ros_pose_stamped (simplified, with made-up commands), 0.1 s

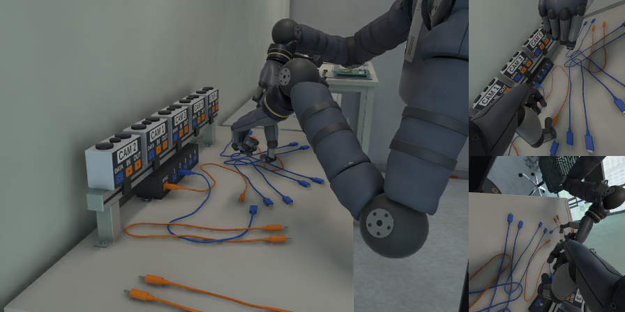R 430 -130 137, 44 2 -90, -36 92 -16, 12, tips 17 28 107, 17 66 108, 7 44 74, -9 40 66, -21 39 59. L 412 48 87, 4 -4 -100, -86 50 -6, 13, tips 17 -28 106, 18 -67 108, 6 -44 74, -10 -41 66, -21 -40 59. Base. Camera 237 956 397, 23 -92 -31, -97 -24 1
right_pose: {position: {x: 0.4300, y: -0.1297, z: 0.1374}, orientation: {x: -0.196, y: 0.955, z: -0.037, w: 0.221}}
right_gripper: {position: 0.0123}
right_thumb: {thumb_x: 0.0172, thumb_y: 0.0277, thumb_z: 0.1069}
right_index: {index_x: 0.0174, index_y: 0.0663, index_z: 0.1078}
right_middle: {middle_x: 0.0065, middle_y: 0.0438, middle_z: 0.0743}
right_ring: {ring_x: -0.0095, ring_y: 0.0398, ring_z: 0.0661}
right_little: {little_x: -0.0211, little_y: 0.0391, little_z: 0.0595}
left_pose: {position: {x: 0.4124, y: 0.0478, z: 0.0868}, orientation: {x: -0.500, y: 0.866, z: -0.029, w: 0.006}}
left_gripper: {position: 0.0125}
left_thumb: {thumb_x: 0.0173, thumb_y: -0.0276, thumb_z: 0.1063}
left_index: {index_x: 0.0177, index_y: -0.0667, index_z: 0.1081}
left_middle: {middle_x: 0.0065, middle_y: -0.0435, middle_z: 0.0743}
left_ring: {ring_x: -0.0097, ring_y: -0.0405, ring_z: 0.0657}
left_little: {little_x: -0.0212, little_y: -0.0396, little_z: 0.0591}
base: {forward: 0.0000, left: 0.0000, turn_left: 0.000}

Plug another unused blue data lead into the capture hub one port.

right_pose: {position: {x: 0.4229, y: -0.0838, z: 0.1384}, orientation: {x: -0.248, y: 0.925, z: -0.024, w: 0.286}}
right_index: {index_x: 0.0174, index_y: 0.0664, index_z: 0.1077}
right_middle: {middle_x: 0.0065, middle_y: 0.0439, middle_z: 0.0743}
right_little: {little_x: -0.0208, little_y: 0.0391, little_z: 0.0595}
left_pose: {position: {x: 0.3923, y: 0.0610, z: 0.0731}, orientation: {x: -0.600, y: 0.795, z: -0.071, w: -0.052}}
left_gripper: {position: 0.0126}
left_thumb: {thumb_x: 0.0172, thumb_y: -0.0282, thumb_z: 0.1070}
left_index: {index_x: 0.0168, index_y: -0.0660, index_z: 0.1080}
left_middle: {middle_x: 0.0065, middle_y: -0.0435, middle_z: 0.0744}
left_ring: {ring_x: -0.0098, ring_y: -0.0407, ring_z: 0.0658}
left_little: {little_x: -0.0208, little_y: -0.0396, little_z: 0.0584}
base: {forward: 0.0001, left: 0.0000, turn_left: 0.000}
